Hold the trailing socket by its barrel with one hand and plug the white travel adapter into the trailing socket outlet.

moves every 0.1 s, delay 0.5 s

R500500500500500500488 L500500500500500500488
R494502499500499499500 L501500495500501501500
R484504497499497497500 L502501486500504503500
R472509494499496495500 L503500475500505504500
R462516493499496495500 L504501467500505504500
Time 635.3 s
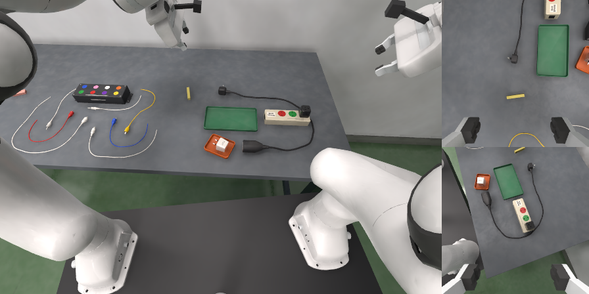C556 R598572368448583523537498593080e566536252 L469591427543590508500508400080e415526308

R457521492499496496500 L505502462500506504500
R458524493500497496500 L504503462500506504500
R459527492500496496500 L504504462500505504500
R460528492499496496500 L505505461500506504500
R462530493499496496500 L506506462499506504500
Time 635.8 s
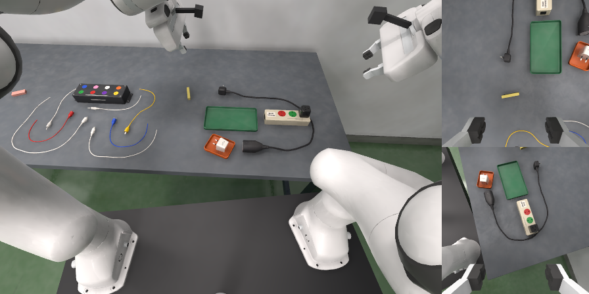C556 R587577366452586519532497595068e563540247 L470591417539592505493508401068e413524302

R462531493499496496500 L504507462499505504500
R463532493499496496500 L504507462499506504500
R465533494499496496500 L505509463499506504500
R466535494500496497500 L505511464499506504500
R467536494500496497500 L505513464499506504500
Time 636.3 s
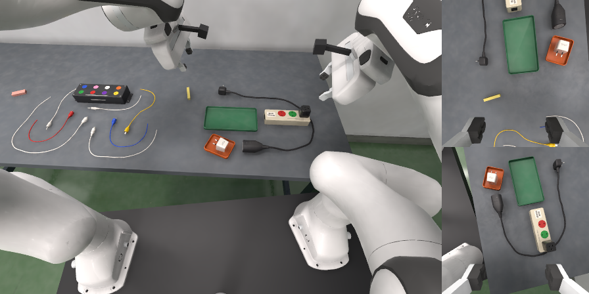C556 R564592361459590513525497597068e562551237 L473594395532595502482508402068e408520287

R469537494499496497500 L505515464499506503500
R470539495498495497500 L505518466499505503500
R473541496499495497500e501479518 L506522470499505504500
R477544497499496497500 L506527475499506504500
R482539497499496497500 L504527481498506503500
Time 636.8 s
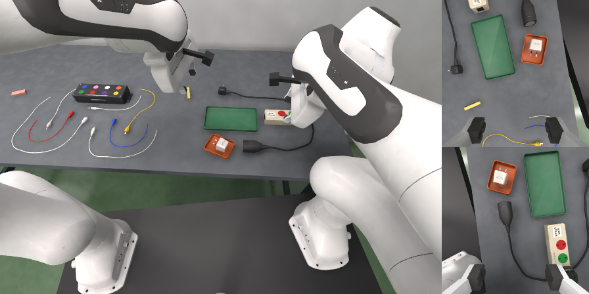C556 R545611358466593509517497599068e567553234 L475599374525597498470506405068e403520276

R488530498499496497500 L503522490499506503500
R494518499499497498500 L502514496499504502500
R498507500 L501505499
hold
R500500500
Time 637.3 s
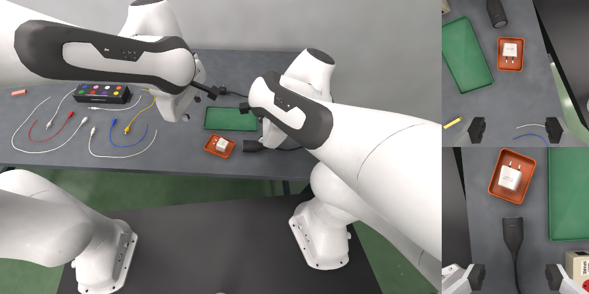C556 R531633356473596503508499600068e567540246 L478612359519598494460502408068e403520272

hold
R498508500
R496520500
R495529501e490483533
R495530500
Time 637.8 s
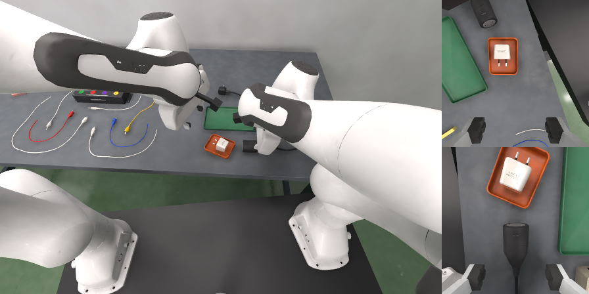C556 R530638355474597501505500600068e565537250 L479616358517598492457500410068e404520273

R495525500
R497518500
R498510500
hold
R500500500
